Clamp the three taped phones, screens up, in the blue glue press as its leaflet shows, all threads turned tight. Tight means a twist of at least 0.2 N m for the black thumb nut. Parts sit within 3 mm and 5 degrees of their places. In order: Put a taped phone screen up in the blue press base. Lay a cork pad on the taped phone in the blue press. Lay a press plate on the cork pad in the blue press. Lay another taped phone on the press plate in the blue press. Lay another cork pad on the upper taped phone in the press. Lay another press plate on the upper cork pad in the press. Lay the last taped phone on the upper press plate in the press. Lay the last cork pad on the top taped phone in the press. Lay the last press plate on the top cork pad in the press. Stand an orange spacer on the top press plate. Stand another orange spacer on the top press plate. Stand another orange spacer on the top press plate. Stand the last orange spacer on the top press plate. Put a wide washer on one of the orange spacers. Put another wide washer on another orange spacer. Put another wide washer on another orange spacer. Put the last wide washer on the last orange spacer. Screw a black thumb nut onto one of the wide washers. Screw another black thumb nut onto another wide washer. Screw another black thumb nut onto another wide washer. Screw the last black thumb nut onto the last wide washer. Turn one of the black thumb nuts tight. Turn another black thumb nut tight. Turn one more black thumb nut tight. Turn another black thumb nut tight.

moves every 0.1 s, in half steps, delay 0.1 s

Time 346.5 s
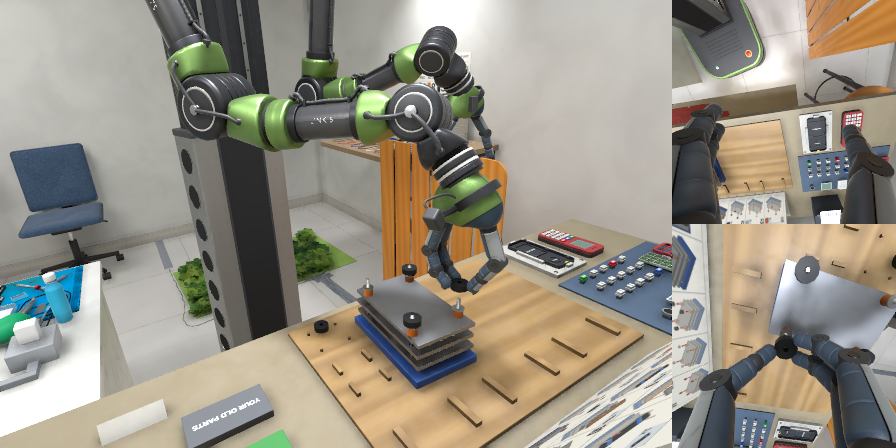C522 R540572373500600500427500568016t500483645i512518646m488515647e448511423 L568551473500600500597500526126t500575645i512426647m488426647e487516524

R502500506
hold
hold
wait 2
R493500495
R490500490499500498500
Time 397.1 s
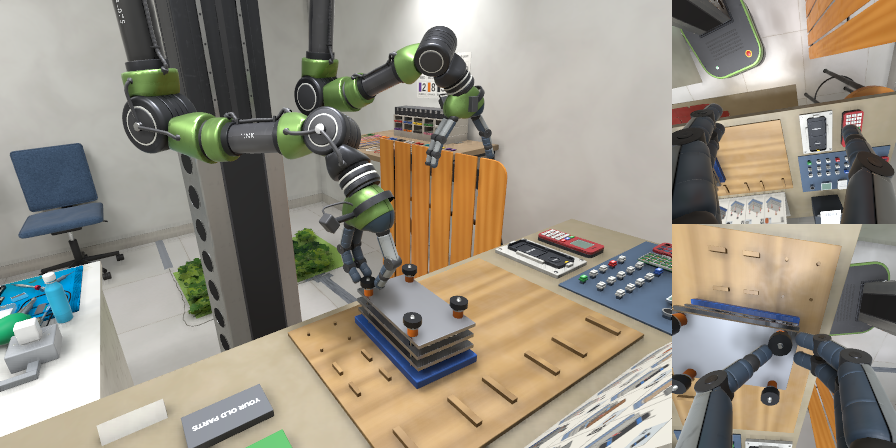C522 R507579393500600500434500575024t500477646i512520647m488518646e416518439 L568551473500600500597500526126t500575645i512426647m488426647e487516523

R461502478
R479502463t500508499
R503500456t500509498
R525498471t500506499
R537498495t500501500
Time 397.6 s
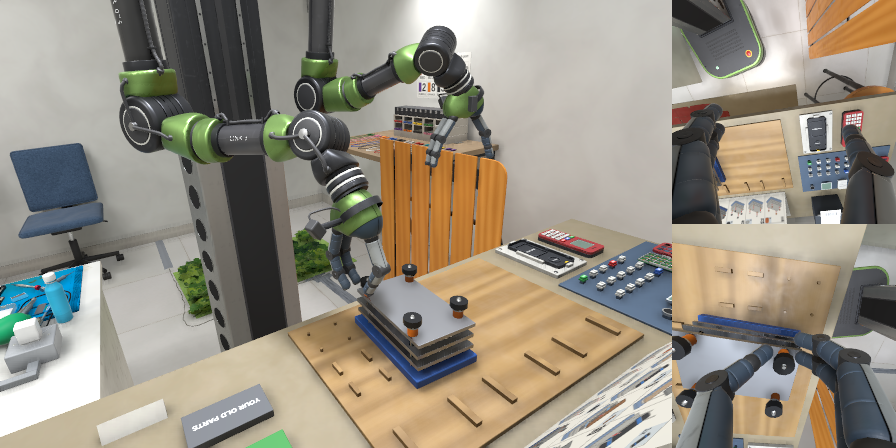C522 R503579387500600500434500575023t500480645i512520647m488520647e414518440 L567551473500600500597500526126t500575645i512426647m488426647e487516523

R539498522t500499500
R535498533m500493499
R513498528m500490498
R488498517t500499500m500490497
R482498510m500495498
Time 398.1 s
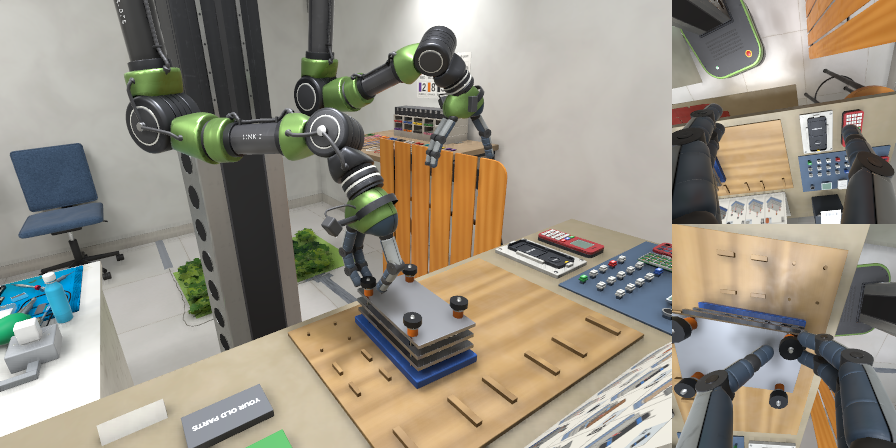C522 R508580390499600500434500575025t500480645i512523648m488520647e419518438 L567551473500600500597500526126t500575645i512426647m488426647e487516523

Ri500496499m500500499
Ri500498499m500502501
Rm500503501
hold
Ri500501500
hold
Rt500503500i500496500m500496500
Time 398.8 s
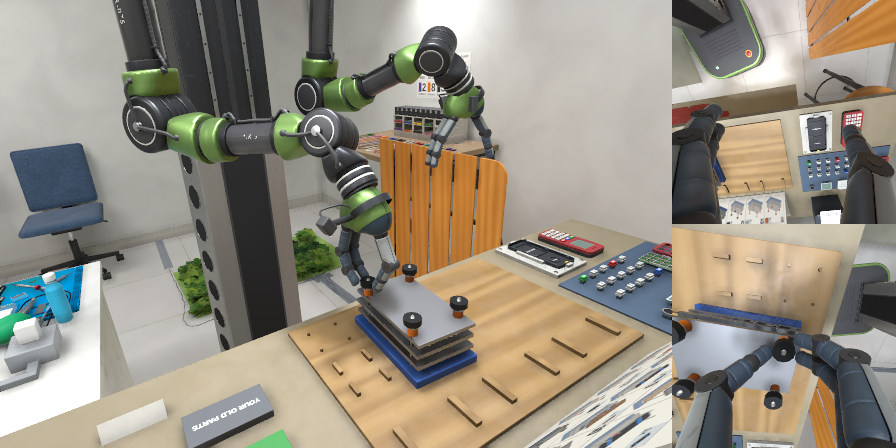C522 R506579391500600500434500575023t500479645i512519646m488520646e416518439 L567551473500600500597500526126t500575645i512426647m488426647e487516523

R497500500500502500500t500504500
R497502500500504500500t500499500m500495500
Rt500503499i500499499m500499499
R496502501500504500500t500512495i500493497m500493497
Rt500520491i500487494m500487494
R497500503500504500500t500513495i500492497m500492497
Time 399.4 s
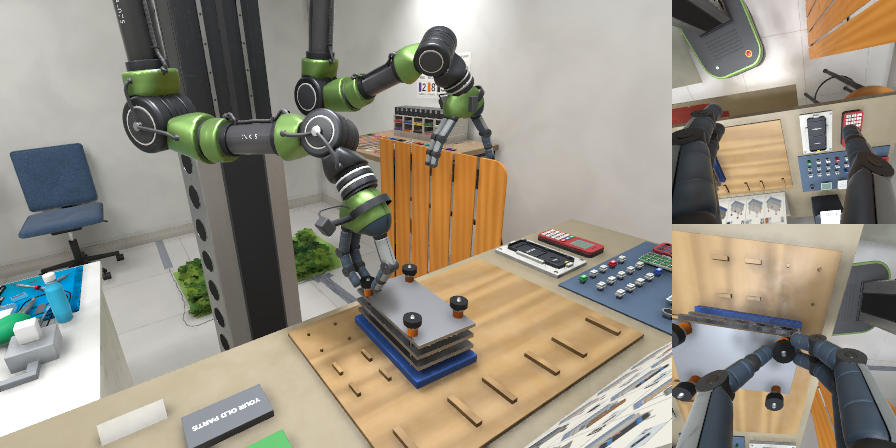C522 R506580390500600500436500577017t500481645i512515646m488516646e416518439 L567551473500600500597500526126t500575645i512426647m488426647e487516523

R497498503500524500500t500513495m500491497
R497498503500546500500t500515494i500491497m500489496
R497498503500564500500t500518492i500489496m500487495
R497498503500572500500t500521491i500487495m500485494
R497498503500574500500t500523489i500485494m500483493
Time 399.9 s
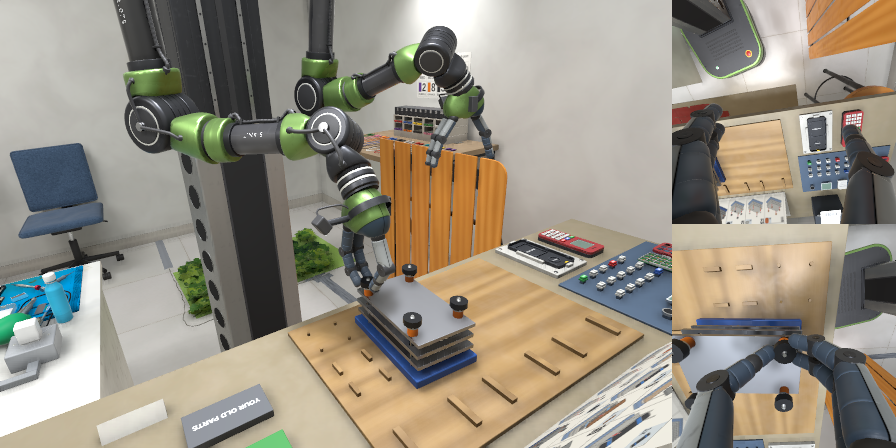C522 R506580390500600500452500588014t500482644i512513645m488515645e418518439 L567551473500600500597500526126t500575645i512426647m488426647e487516524

R497498503500576500500t500524488i500484493m500482492
R497498503500576500500
R497498503498576501500
R497498503498576501500
R497498503498576501500
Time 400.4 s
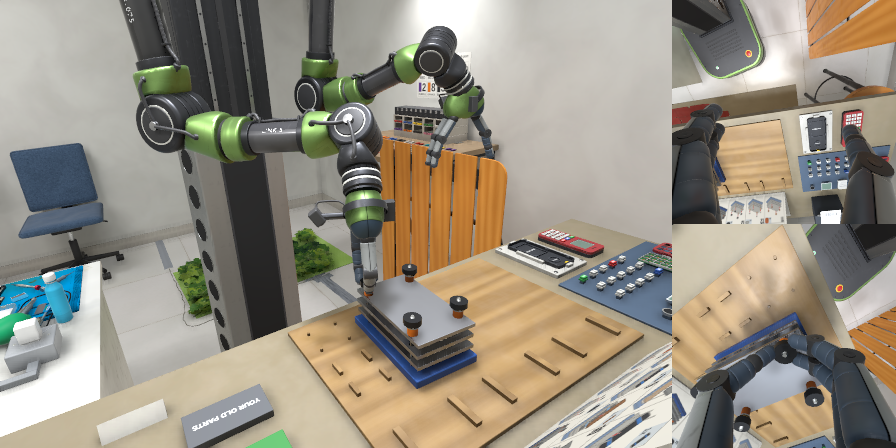C522 R506580390501600501502499600013t500483644i512513645m488515645e425517436 L567551473500600500597500526126t500575645i512426647m488426647e487516524

R498498501500576500500
R498498501500576500500
R498498501500576500500
R498498501500576500500
R498498501501574502500
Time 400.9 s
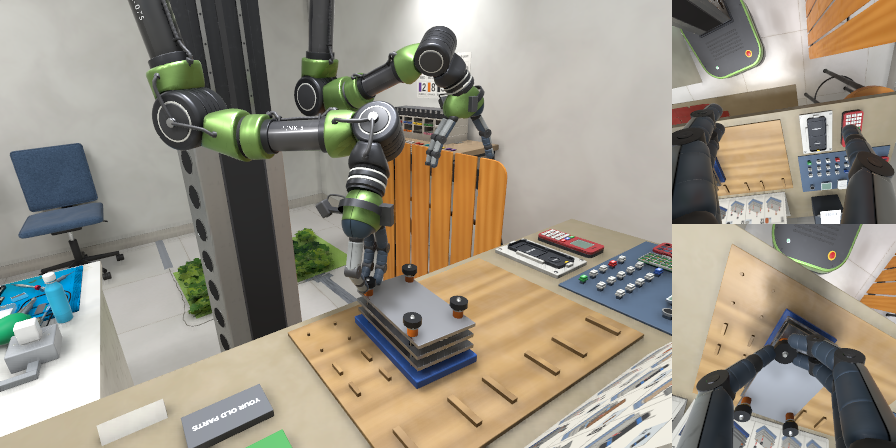C522 R506580391501600500552499585013t500483644i512513645m488515645e433516433 L567551473500600500597500526126t500575645i512426647m488426647e487516524

R498498501501570502500
R498496501500552503500
hold
hold
hold
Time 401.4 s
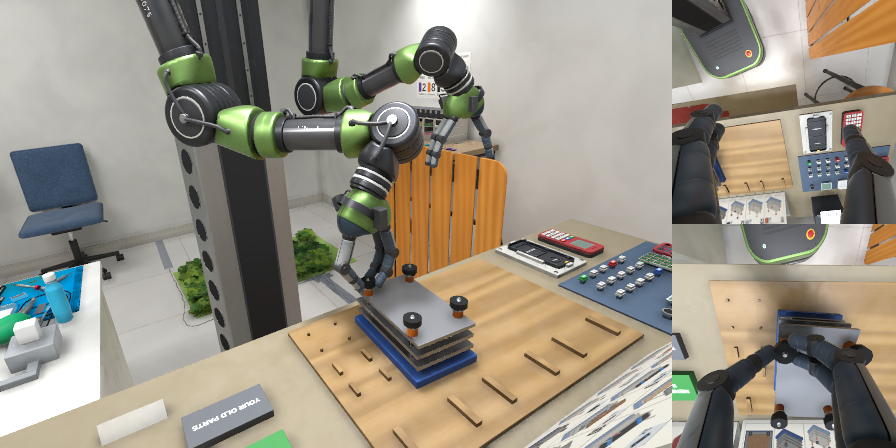C522 R506580391500600500583500556013t500483644i512513645m488515645e440515431 L568551473500600500597500526126t500575645i512426647m488426647e487516524

hold
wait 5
R498496501500498500500t500512496i500491497m500490497
R498496501500496500500t500499500i500499500m500499500
Rt500499500i500501500m500501500
R497498500499492498500t500498500i500503500m500503500
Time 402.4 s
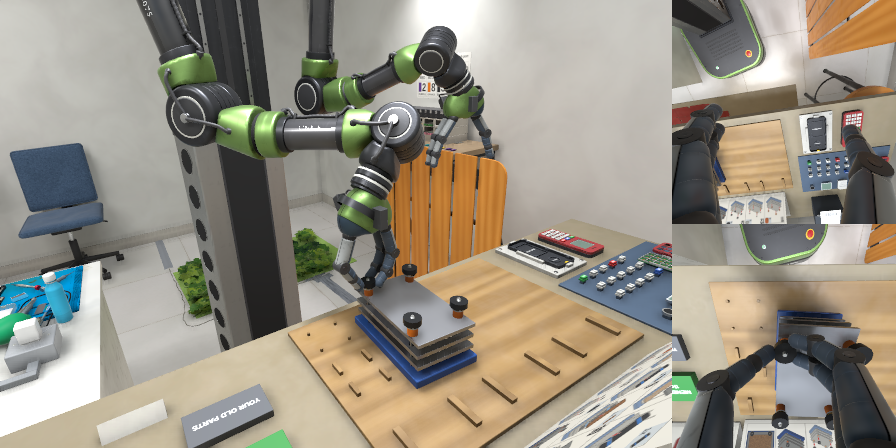C522 R506580391500600500583500556015t500482644i512513645m488515646e440514430 L567551473500600500597500526126t500575645i512426647m488426647e487516524

R497498500499458498500t500497500i500504500m500503500
R497498500500416500500t500494500i500509500m500508500
R497498500500384500500t500493500i500511500m500508500
R497498500500370500500t500495501i500508501
R497498500499368498500
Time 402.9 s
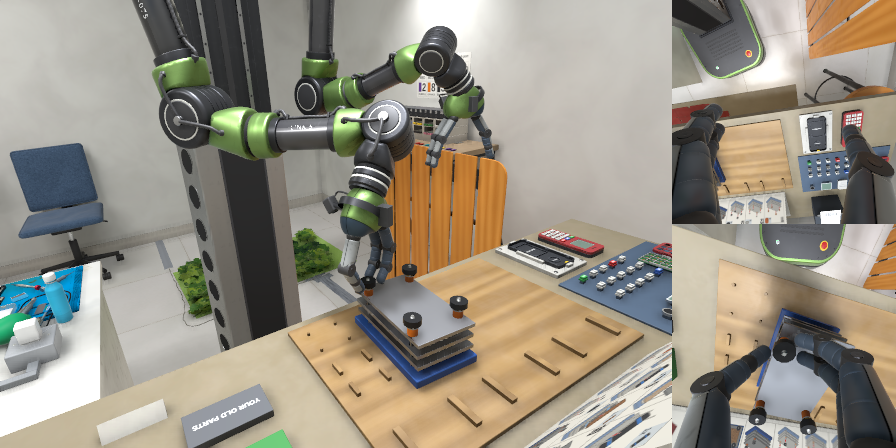C522 R506580391500600501557499582029t500476644i512522645m488522646e435516433 L568551473500600500597500526126t500575645i512426647m488426647e487516524

R497500503499366498500m500501501
R497500503499366498500
R497500500499366498500
R497498500499368496500
R499498498499374496500
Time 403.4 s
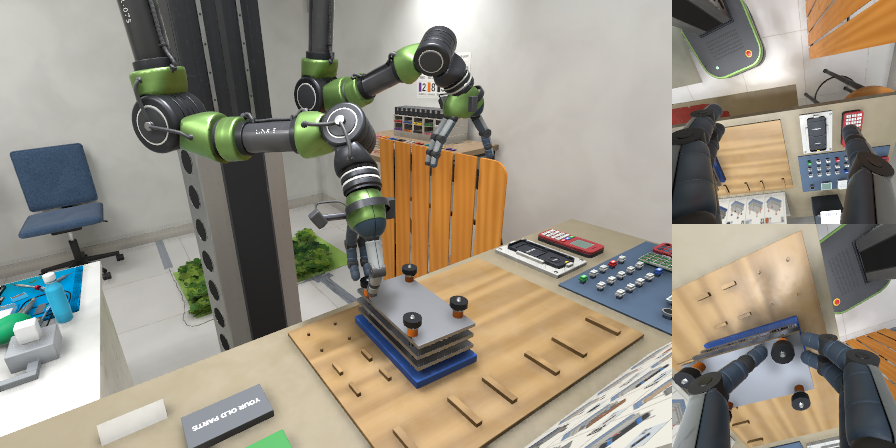C522 R506580391499600501467499594036t500473645i512526646m488526647e421518438 L567551473500600500597500526126t500575645i512426647m488426647e487516523

R499496498499408496500
R500498497499448496500
R500498500
hold
hold
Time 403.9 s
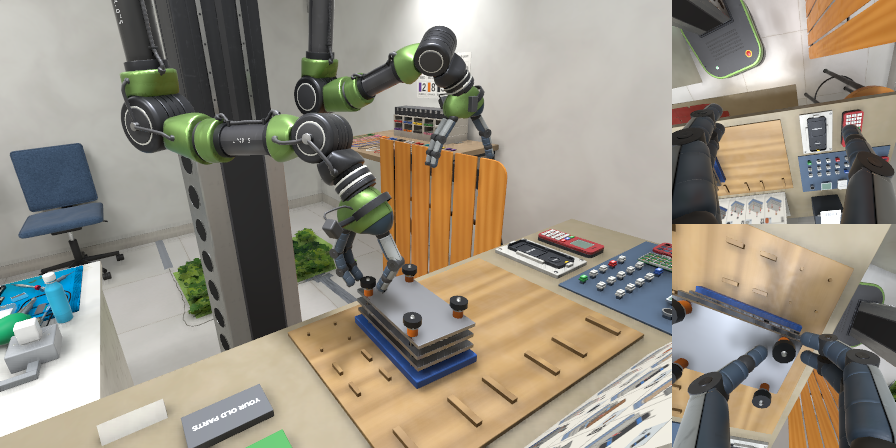C522 R506580390500600500420500560036t500473645i512526646m488526647e415518440 L567551473500600500597500526126t500575645i512426647m488426647e487516523

hold
hold
hold
R497500503
R497502503
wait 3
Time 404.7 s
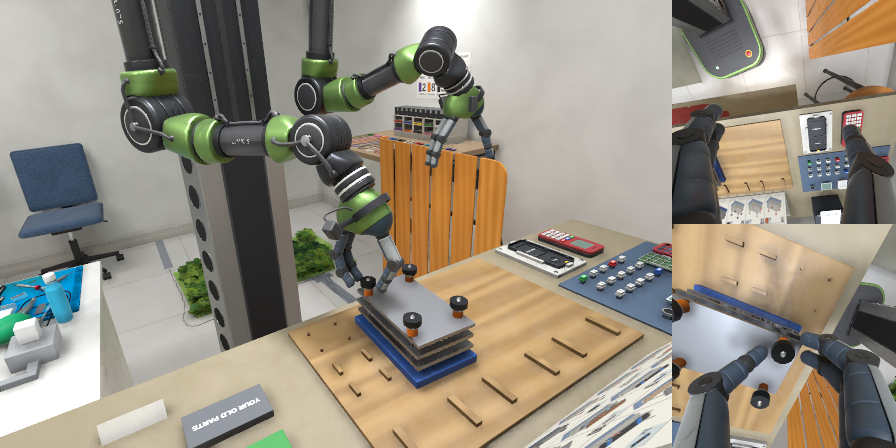C522 R506580391500600500420500560036t500473645i512526646m488526647e415518440 L567551473500600500597500526126t500575645i512426647m488426647e487516523

R496498501498502501500t500503500i500497500m500496500
R497498500498504501500t500511500i500489500m500488500
Rt500511500i500488500m500489500
R498498501500504500500t500507498i500495499m500494498
Rt500514494i500491496m500490495
R497500503500506500500t500523488i500485493m500483492
